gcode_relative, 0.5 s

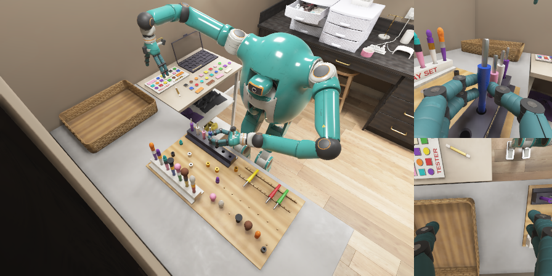R 416 -461 314, 0 0 -100, 0 100 0, 126, tips 0 -75 146, 12 74 147, -12 74 147. L 437 -63 100, 46 -87 -14, -88 -47 0, 9, tips 0 14 145, 12 -14 147, -12 -12 146. Base. Camera 982 425 955, -47 -45 -76, -67 74 -2

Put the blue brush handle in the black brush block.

T2 G91 G1 X0.1 Y0.1 Z-25.9 A0.0 B0.0 C0.0 S0.0
T2 M100 (thumb) 0.0 10.0 5.9
T2 M100 (index) 0.0 -8.2 3.9
T2 M100 (middle) 0.0 -7.4 3.5
